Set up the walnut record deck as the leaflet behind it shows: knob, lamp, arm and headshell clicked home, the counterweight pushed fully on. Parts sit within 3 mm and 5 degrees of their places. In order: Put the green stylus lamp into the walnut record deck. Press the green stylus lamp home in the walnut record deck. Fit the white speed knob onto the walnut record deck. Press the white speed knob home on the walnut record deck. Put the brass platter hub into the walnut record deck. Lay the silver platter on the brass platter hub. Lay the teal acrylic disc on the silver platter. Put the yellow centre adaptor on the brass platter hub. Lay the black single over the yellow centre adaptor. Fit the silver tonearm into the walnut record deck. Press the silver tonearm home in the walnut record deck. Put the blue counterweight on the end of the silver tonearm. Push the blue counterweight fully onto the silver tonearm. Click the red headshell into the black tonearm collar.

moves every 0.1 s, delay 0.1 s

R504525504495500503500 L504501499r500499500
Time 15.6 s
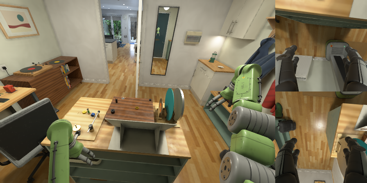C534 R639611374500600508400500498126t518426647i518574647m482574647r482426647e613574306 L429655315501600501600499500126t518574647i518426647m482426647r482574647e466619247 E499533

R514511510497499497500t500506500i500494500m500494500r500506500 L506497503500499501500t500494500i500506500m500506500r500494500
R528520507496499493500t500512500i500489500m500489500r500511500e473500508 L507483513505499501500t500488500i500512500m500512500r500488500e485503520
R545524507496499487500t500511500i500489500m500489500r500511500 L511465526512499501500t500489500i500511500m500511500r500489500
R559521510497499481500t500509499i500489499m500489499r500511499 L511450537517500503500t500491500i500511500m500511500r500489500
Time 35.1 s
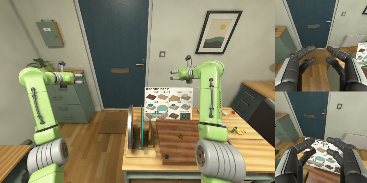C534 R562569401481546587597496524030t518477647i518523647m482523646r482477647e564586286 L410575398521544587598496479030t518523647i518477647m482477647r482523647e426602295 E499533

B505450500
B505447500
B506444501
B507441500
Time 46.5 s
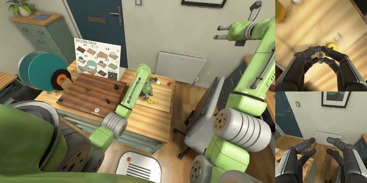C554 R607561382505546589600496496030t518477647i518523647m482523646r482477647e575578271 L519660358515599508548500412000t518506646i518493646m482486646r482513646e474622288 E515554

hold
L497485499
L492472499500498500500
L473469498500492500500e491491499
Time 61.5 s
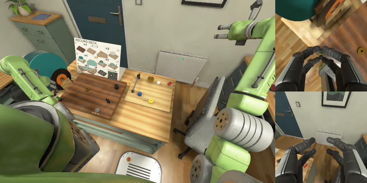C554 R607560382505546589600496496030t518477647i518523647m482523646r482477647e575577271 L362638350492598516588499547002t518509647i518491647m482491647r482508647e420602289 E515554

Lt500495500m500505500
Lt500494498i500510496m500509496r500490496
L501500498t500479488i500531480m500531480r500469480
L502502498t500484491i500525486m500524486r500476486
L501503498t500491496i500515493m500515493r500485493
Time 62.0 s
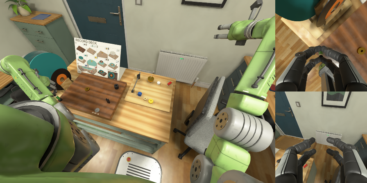C554 R607560382505546589600496496030t518477647i518523647m482523646r482477647e575577271 L362638349492598516588499547000t518505646i518495647m482495646r482504647e420602289 E515554

L501504499t500498499i500505498m500505498r500495498
L501504499t500498499m500505498r500496498
L501505499t500498498m500505497
L500506499i500505497
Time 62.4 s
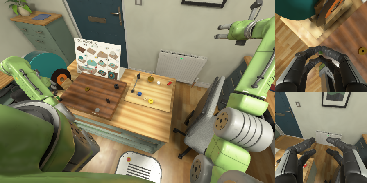C554 R607560382505546589600496496030t518477647i518523647m482523646r482477647e575577271 L362640350492598516588499547000t518507647i518494647m482493647r482505647e420603289 E515554

L500507500m500505498r500496498
L500507500m500505498
Lt500497499
Li500504498
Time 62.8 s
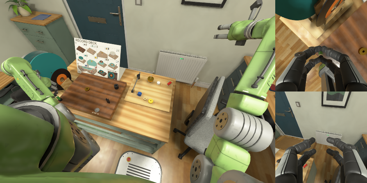C554 R607560383505546589600496496030t518477647i518523647m482523646r482477647e575577271 L362640350492598516588499547000t518507646i518494646m482493646r482505646e419603290 E515554

Lm500504498
hold
Lt500498499r500497499
Lr500497499
Lm500504499
hold
L500507499
L500511499
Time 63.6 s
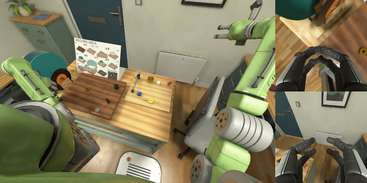C554 R607560383505546589600496496030t518477647i518523647m482523646r482477647e575577272 L362641350492598516588499547000t518507646i518494646m482493645r482505645e419603290 E515554

L500514499r500498499
L501517499
L500520500
L500523500
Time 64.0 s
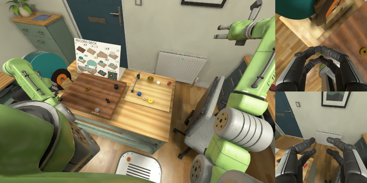C554 R607561383505546589600496496030t518477647i518523647m482523646r482477647e574577272 L361642350492598516588500547000t518507646i518494646m482493645r482506644e419604290 E515554

L500522500
Lm500503500
hold
L500521500500500499500
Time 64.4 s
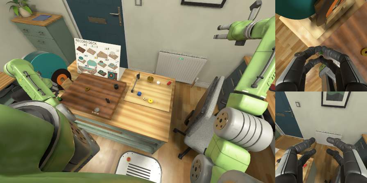C554 R607561383505546589600496496030t518477647i518523647m482523646r482477647e574577273 L361643351491598516588500547000t518507646i518494646m482492644r482505643e419605291 E515554

hold
hold
R488511503499496499500t500495500i500506500m500506500r500495500e501500500 L501508500e500512499
R479525505498492499500t500493500i500507500m500507500r500493500 L502495500t500499499i500503499m500503501r500499502
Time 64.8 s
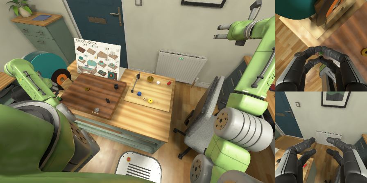C554 R606563383503546589600496498032t518476647i518524647m482524646r482476647e574578272 L361643351492598516588500547000t518507646i518494646m482492644r482505644e418606291 E515554

R471540508496488499500 L505481503502501499500t500506500i500495500m500495502r500507502
R468549507495485498500 L512468505504502500500t500520501i500480501m500480502r500521502
R468553505496483498500 L528463512507506501500t500527501i500470501m500471501r500530501
R469554504496482499500 L542466519510509500500t500522500
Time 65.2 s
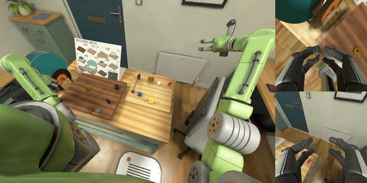C554 R593583386487552584598493519044t518470647i518530647m482530646r482470647e573585270 L368633353493597521590498543030t518525647i518479647m482477647r482522647e423603289 E515554

R468555505495482499500 L548468525512511500500t500511499
R466555508494482498500 L549469528512511500500i500495499m500495499e517500501
R464554509495482498500e499508508 L548470528512511499500m500499500r500501500e515500503
R464555509495482498500 L548470528512512499500t500499500m500501500r500499500
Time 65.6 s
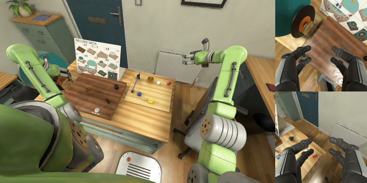C554 R577607389467559574589494545044t518470647i518530647m482530646r482470647e570591274 L388619365497592538596492528055t518536646i518465647m482464646r482536647e430602289 E515554

R464554508495482498500 L548469527512512499500
R465555506495482498500 L549468526512512499500i500501500
R466553506495483499500 L550468526513512500500m500501500r500499500
R466554507495483499500 L549469527513512500500
